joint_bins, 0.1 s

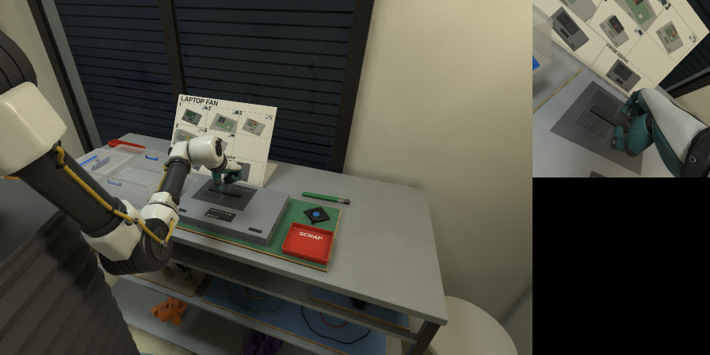R joints 7 14 94 2 -66 20, 486 -345 867, 0 0 -100, 95 -30 0, 13, tips 17 27 107, 18 67 108, 6 43 75, -10 40 66, -22 39 60. Torso joints 441. Base. Camera -274 -514 1406, 84 3 -54, 5 -100 1

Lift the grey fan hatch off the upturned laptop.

128 127 125 127 131 128 35 128 128 128 128 128 128 128 128 128 128 128 128 128 128 128 128 128 128 128
